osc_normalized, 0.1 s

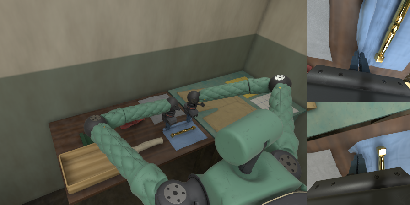R 738 -221 29, 0 1 -100, -99 -15 -1, 2. L 712 -47 26, 0 1 -100, -99 -14 0, 6. Camera -224 486 1073, 72 -32 -62, -35 -93 7

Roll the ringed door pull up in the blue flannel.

[-0.024, -0.003, 0.020, 0.000, 0.000, 0.000, 1.00, -0.019, -0.002, 0.017, 0.000, 0.000, 0.000, 0.94]
